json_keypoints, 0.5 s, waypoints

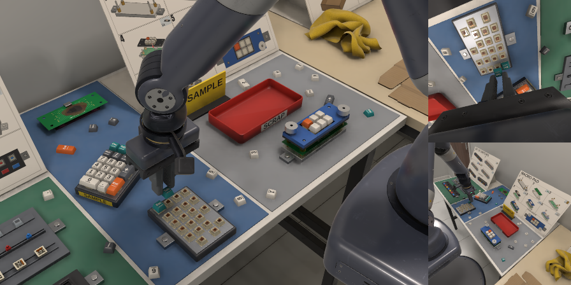R 441 215 866, 12 -2 -99, 13 99 0, 14. Base. Camera -10 604 1477, 49 -57 -66, -76 -65 0
{"arm": {"points": [427.4, 216.9, 984.9, 439.3, 197.6, 865.8, 443.7, 231.6, 865.7]}, "base": [0.0, 0.0, 0.000]}

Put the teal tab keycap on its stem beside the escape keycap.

{"arm": {"points": [427.3, 217.2, 978.0, 439.7, 199.6, 859.0, 443.3, 230.0, 858.8]}}
